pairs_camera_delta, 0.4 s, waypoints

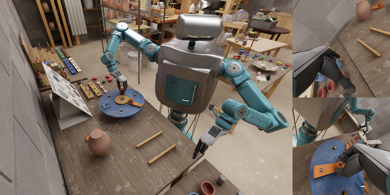R -167 -55 1015, -6 81 59, 78 40 -48, 15, tips 14 30 124, 24 61 125, 6 60 126. L 250 229 655, -3 79 61, 77 -37 52, 72, tips 15 12 123, 16 -106 124, 6 -44 74. Base. Camera 706, 3 -79 -61

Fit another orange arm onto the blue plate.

R: position x=+1 y=-4 z=-2 rotation rx=-0.3 ry=+0.9 rz=-0.8 grip=-15 thumb thumb_x=+2 thumb_y=+16 thumb_z=-5 index index_x=-1 index_y=-7 index_z=-2 middle middle_x=+0 middle_y=-8 middle_z=-3 | L: position x=+0 y=+0 z=+0 grip=-1 thumb thumb_x=+0 thumb_y=-1 thumb_z=+1 index index_x=+0 index_y=+1 index_z=+0 middle middle_x=+0 middle_y=+0 middle_z=+1 | base forward=+0 left=+0 turn_left=+0.0
